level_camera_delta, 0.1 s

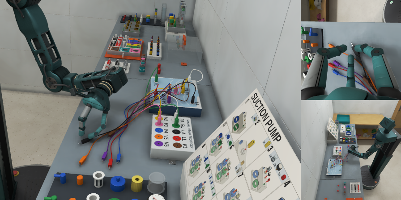R -171 665 946, -28 81 -52, 39 59 71, 23, tips 0 -20 153, 17 10 152, -17 10 152. Base. Camera 705, 4 48 88, 100 -9 0

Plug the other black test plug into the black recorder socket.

R502501501501506500499i500500500m500500500 B500500500
